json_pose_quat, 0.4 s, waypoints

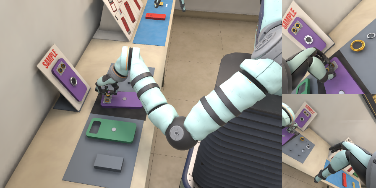R 407 -34 272, 0 0 -100, 100 0 0, 81, tips 13 -10 103, 18 89 104, 3 89 105. L 556 224 16, -3 -1 -100, -95 -31 3, 5, tips 15 -26 91, 15 -50 92, 6 -38 53. Camera 209 797 660, 25 -67 -70, -94 -35 0
{"right": {"position": [0.407, -0.034, 0.272], "rotation": [0.000, 0.707, 0.707, 0.000], "gripper": 0.081, "thumb": [0.013, -0.010, 0.103], "index": [0.018, 0.089, 0.104], "middle": [0.003, 0.089, 0.105]}, "left": {"position": [0.556, 0.224, 0.016], "rotation": [0.013, 0.808, -0.589, -0.007], "gripper": 0.005, "thumb": [0.015, -0.026, 0.091], "index": [0.015, -0.050, 0.092], "middle": [0.006, -0.038, 0.053]}}

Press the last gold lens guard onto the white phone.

{"right": {"rotation": [0.001, 0.707, 0.707, 0.000]}, "left": {"position": [0.557, 0.224, 0.007], "rotation": [0.021, 0.808, -0.589, -0.007], "gripper": 0.000, "thumb": [0.015, -0.033, 0.088], "index": [0.016, -0.043, 0.089], "middle": [0.006, -0.037, 0.054]}}
